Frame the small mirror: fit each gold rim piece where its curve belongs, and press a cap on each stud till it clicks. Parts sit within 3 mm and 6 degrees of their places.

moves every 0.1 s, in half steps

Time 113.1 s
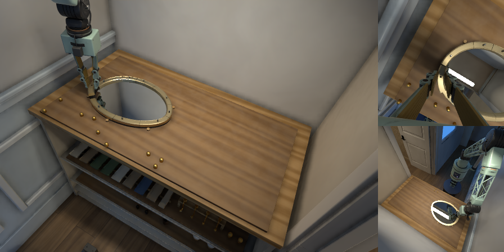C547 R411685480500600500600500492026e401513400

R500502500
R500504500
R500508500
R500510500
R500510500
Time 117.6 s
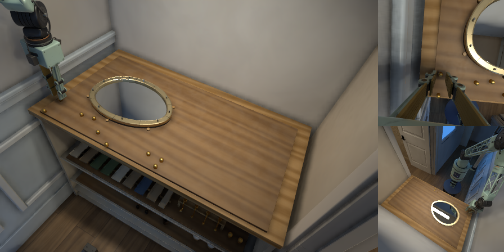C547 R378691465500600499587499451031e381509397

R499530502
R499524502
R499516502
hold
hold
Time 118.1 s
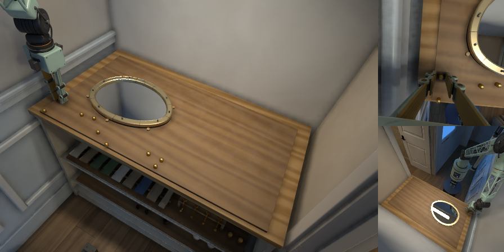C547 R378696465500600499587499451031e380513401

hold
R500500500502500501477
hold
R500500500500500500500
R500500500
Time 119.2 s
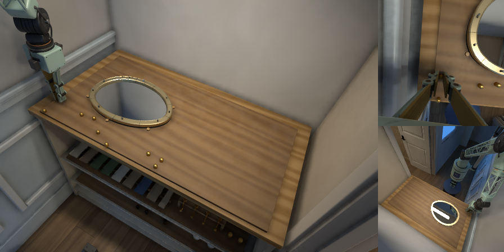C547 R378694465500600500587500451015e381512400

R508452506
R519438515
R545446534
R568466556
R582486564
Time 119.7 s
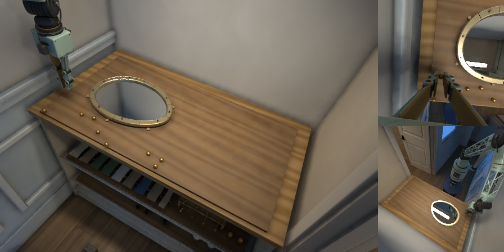C547 R387683472500600500587500451015e386508396

R583494566
R583502566
R582504564
R579506562
R570508557
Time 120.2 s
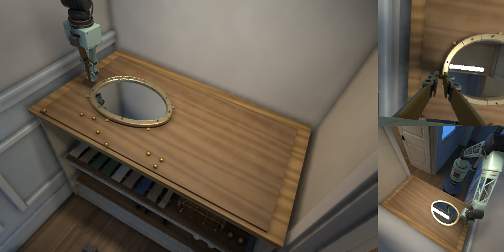C547 R409682490499600498587500451015e400518404

R557514544
R542518534
R525520520
R512516510
R503510503
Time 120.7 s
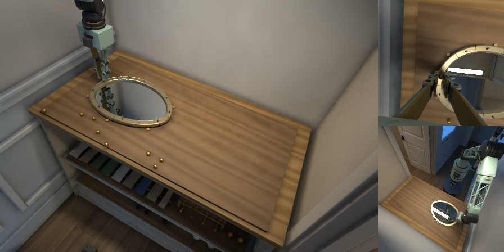C547 R419686498500600499587500451015e406525409

hold
hold
hold
R500502500
R500504503
R500508503
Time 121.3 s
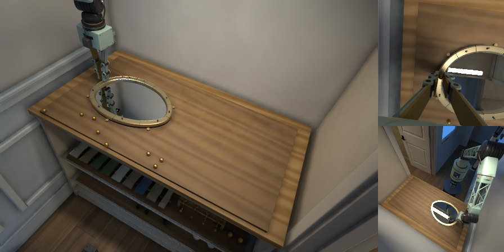C547 R419687497500600500587500451015e405526409

R499510502
R500510500
R500510500
R500510500
hold
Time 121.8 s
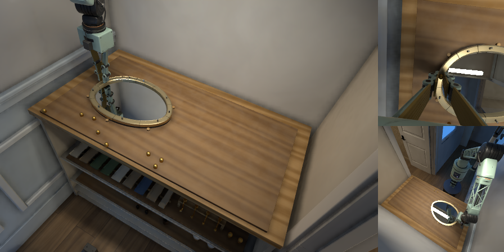C547 R419690498500600500587500451015e406527410

R500500500
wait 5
R500500500500500500510
R500500500500500500509
hold
hold
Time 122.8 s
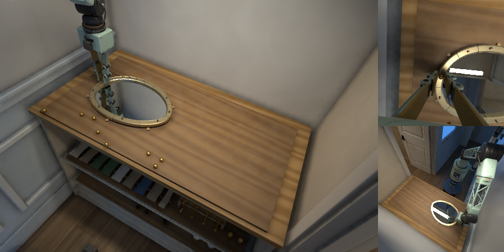C547 R419690498500600500587500451024e406527410

hold
R500492500
R500482500
R500476500
R500478500
R498486499
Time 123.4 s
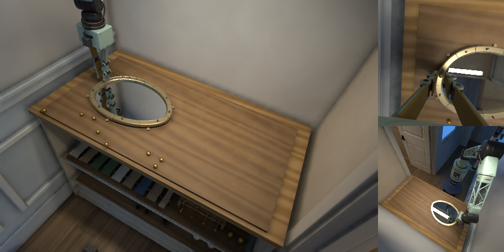C547 R419685498500600500587500451024e405525408

hold
R500500500
R500500500500500500476
hold
R500500500
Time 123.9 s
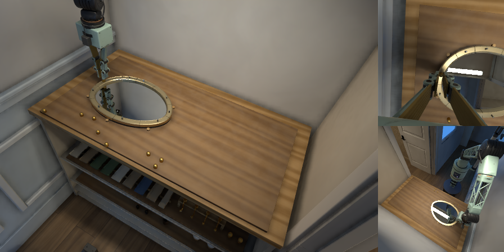C547 R419684498500600500587500451005e405524408

hold
hold
hold
R500502500
R500508500
R500514500
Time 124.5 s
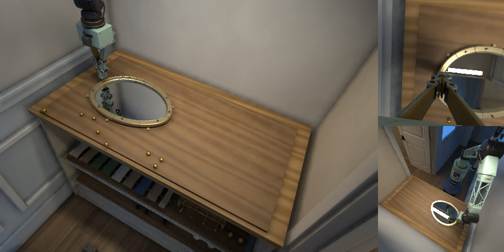C547 R419685498500600500587500451000e405525408

R500520500
R500520500
R500520500
R500524500
hold
hold
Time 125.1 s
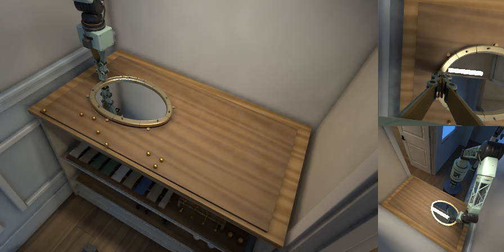C547 R419687498500600500587500451000e405526409

R500510500500500500526
R497496495
R479478478
R459464459
R438466439
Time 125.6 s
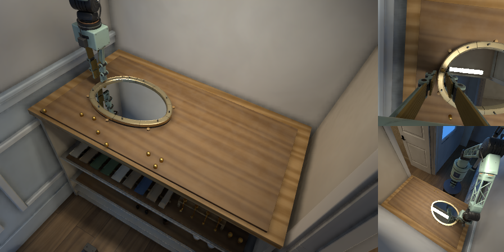C547 R414683493500600501587500451032e403520405

R429482426
R424496420
R422498418
R421498420
R422500418
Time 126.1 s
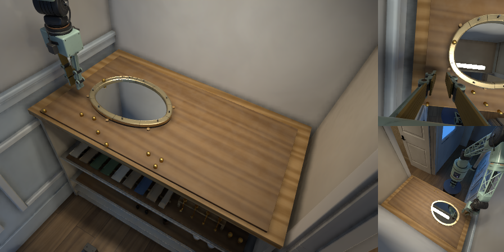C547 R394681472501600502587500451032e390506394

R424500420
R424502420
R426506424
R430512430
R445522444
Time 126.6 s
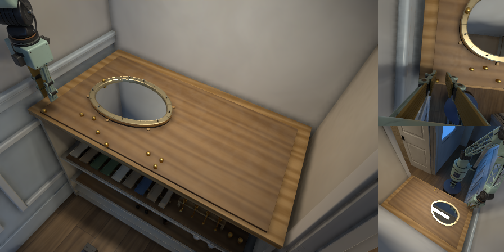C547 R373682451501600502587500451032e377498386

R462530461
R481530479
R492522494
R500512497
hold
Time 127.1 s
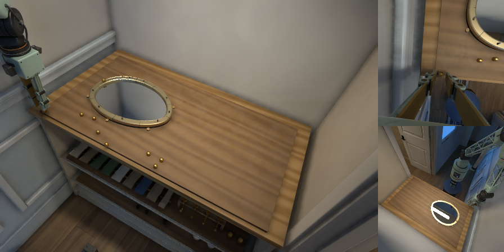C547 R368688445501600501587500451032e374500388

hold
hold
R499508502
R499518502
R500528503
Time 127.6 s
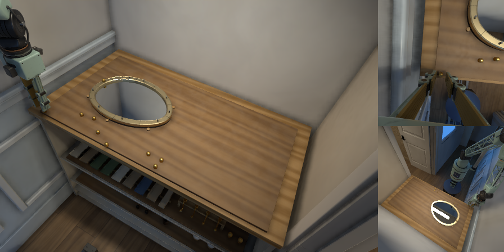C547 R368690445500600500587500451032e374502390

R500532503
R500526503
R499516502
hold
hold
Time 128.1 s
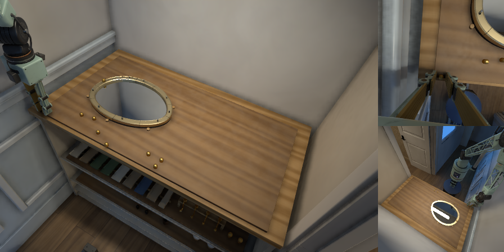C547 R368696446500600500587500451032e373506394

R500500500
R500500500500500500477
hold
hold
hold
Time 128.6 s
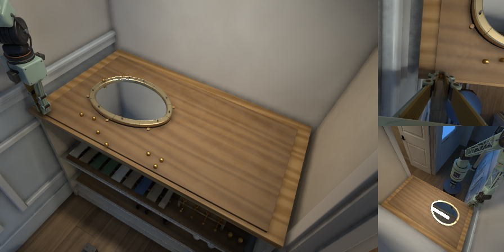C547 R368696446500600500587500451015e373506394

hold
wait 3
R500488500
R502472501
R509450505
R520438516
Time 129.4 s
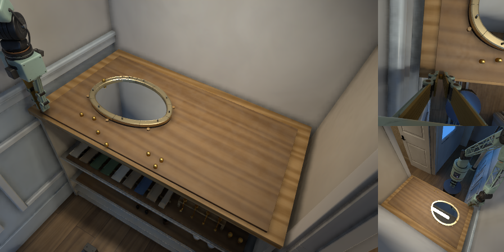C547 R368692446500600500587500451015e374502390

R546446538
R570466557
R583486566
R586494568
R588500569
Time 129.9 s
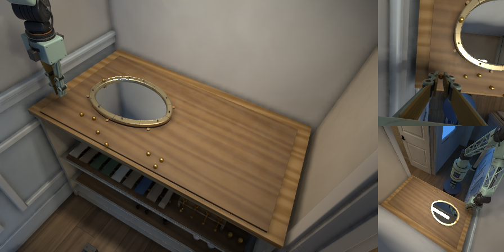C547 R386681461499600499587500451015e387502391

R585504567
R580506563
R572510557
R560514547
R545518537
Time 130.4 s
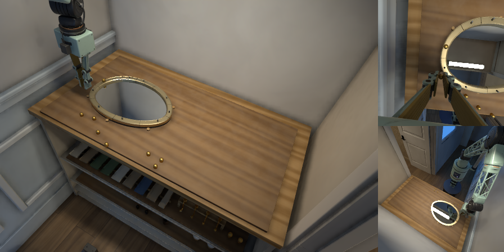C547 R407683477499600499587500451015e399511398

R528518523
R512516510
R503510503
R500504500
hold
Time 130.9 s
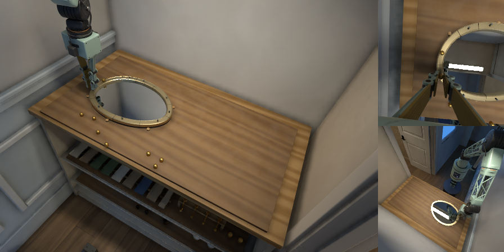C547 R411686480500600500587500451015e401514401

hold
hold
R500504500
R500510503
R500512503
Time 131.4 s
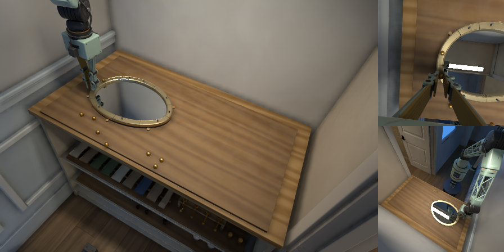C547 R411688480500600500587500451015e401515401

R500510500
R500510500
R500510500
R500508500
hold
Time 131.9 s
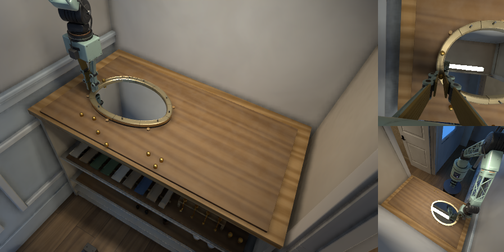C547 R411690480500600500587500451015e401516403

hold
hold
R500502500500500500510
R500502500500500500509
hold
hold
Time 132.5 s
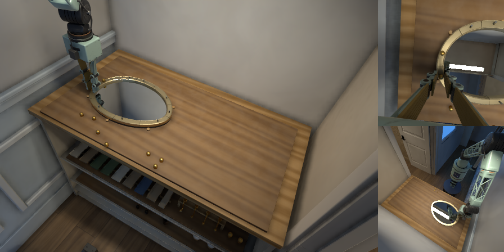C547 R411690480500600500587500451024e401516403

R500498500
R500488500
R500478500
R500476497
R498480499
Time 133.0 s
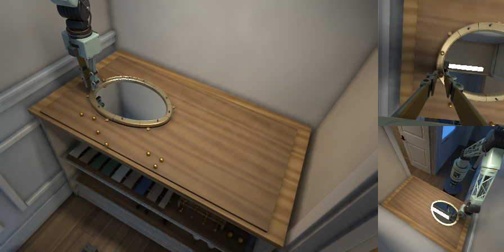C547 R411686480500600500587500451024e401514401

R500488500
hold
R500502500
R498502499500500500476
R500500500
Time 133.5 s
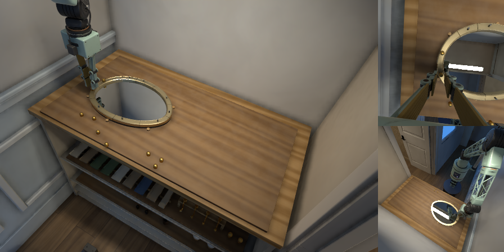C547 R410685480500600500587500451024e401513400

hold
hold
hold
hold
hold
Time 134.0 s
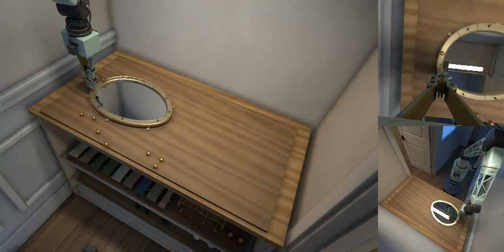C547 R411685480500600500587500451000e401513400

R500506500
R500514500
R500520500
R500520500
R500520500
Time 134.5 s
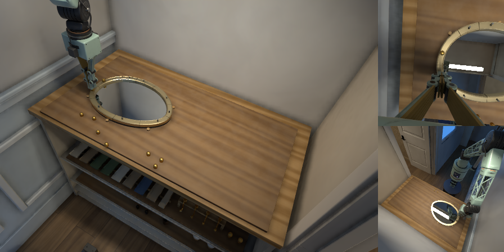C547 R411687480500600501587500451000e401515401

R500526500
hold
hold
R500512500498500499526
R498498496
R497478472500500500500
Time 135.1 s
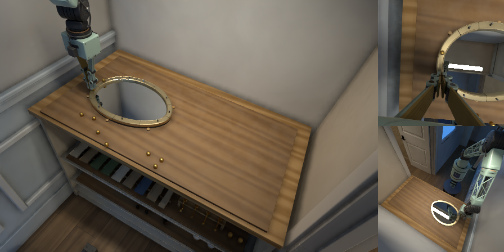C547 R410687479501600500587499451011e400515401

R494462444
R493466414
R491484397
R489500393
R490510401
